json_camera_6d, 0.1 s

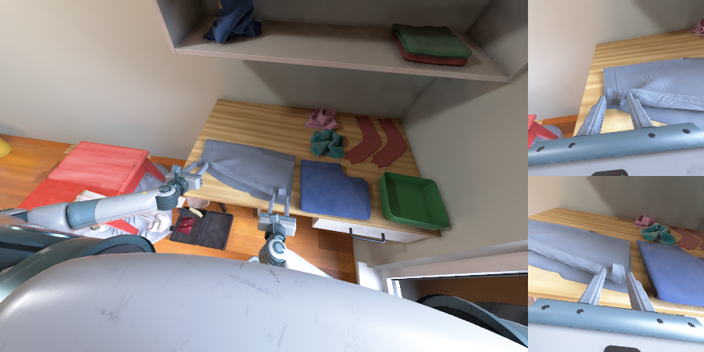R 67 94 739, 16 -53 83, 98 15 -9, 46. L -298 -52 827, 15 -49 86, 98 15 -9, 45. Base. Head 10 58. Camera 1517, 0 -53 -85
{"right": {"position": [0.067, 0.094, 0.739], "rotation": [0.072, -0.834, -0.547, 0.985, 0.146, -0.093], "gripper": 0.046}, "left": {"position": [-0.298, -0.052, 0.827], "rotation": [0.087, -0.857, -0.508, 0.985, 0.151, -0.086], "gripper": 0.045}, "base": [0.000, 0.000, 0.000], "head": [0.174, 1.013]}

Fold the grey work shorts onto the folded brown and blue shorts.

{"right": {"position": [0.069, 0.096, 0.724], "rotation": [0.086, -0.872, -0.482, 0.985, 0.148, -0.091], "gripper": 0.046}, "left": {"position": [-0.304, -0.047, 0.811], "rotation": [0.094, -0.883, -0.460, 0.985, 0.151, -0.087], "gripper": 0.045}, "base": [0.000, 0.000, 0.000], "head": [0.174, 1.013]}
